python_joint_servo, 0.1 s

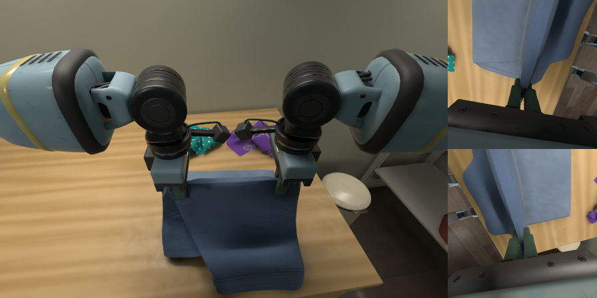R joints 126 33 -91 110 96 -90 -14, 462 -116 942, 1 0 -100, 100 2 1, 7. L joints 129 28 -94 109 98 -88 -8, 455 87 940, 0 1 -100, -100 -3 -1, 8. Torso joints 378. Base. Head 0 43. Camera 208 0 1285, 73 0 -68, 0 -100 0
right.servo_j([2.205, 0.577, -1.593, 1.920, 1.680, -1.576, -0.252])
right.gripper.move(0.007)
left.servo_j([2.248, 0.493, -1.649, 1.904, 1.705, -1.534, -0.136])
left.gripper.move(0.008)
torso.move(0.378)
base.move(0.000, 0.000, 0.000)
head.move(0.000, 0.751)

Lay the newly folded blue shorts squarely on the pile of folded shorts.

right.servo_j([2.180, 0.554, -1.598, 1.834, 1.688, -1.581, -0.317])
right.gripper.move(0.004)
left.servo_j([2.220, 0.475, -1.653, 1.816, 1.715, -1.541, -0.206])
left.gripper.move(0.004)
